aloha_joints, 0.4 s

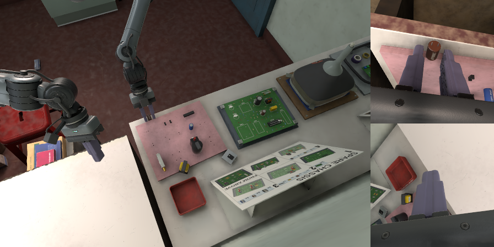R joints -11 66 -36 136 -6 -65 -62, 358 -274 274, 59 -6 -80, -56 -75 -36, 0. L joints -30 -7 -45 80 40 -23 -7, 194 -46 22, 49 -9 -87, 19 98 1, 25. Torso joints 612. Base. Camera 697 -187 970, -37 24 -90, 55 84 0
[-0.525, -0.121, -0.792, 1.396, 0.700, -0.405, -0.124, 0.27, -0.194, 1.154, -0.630, 2.377, -0.110, -1.135, -1.085, 0.00, 0.612, 0.000, 0.000, 0.000]

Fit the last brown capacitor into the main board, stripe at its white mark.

[-0.514, -0.119, -0.797, 1.375, 0.695, -0.399, -0.104, 0.00, -0.193, 1.153, -0.633, 2.376, -0.106, -1.134, -1.088, 0.00, 0.612, 0.000, 0.000, 0.000]
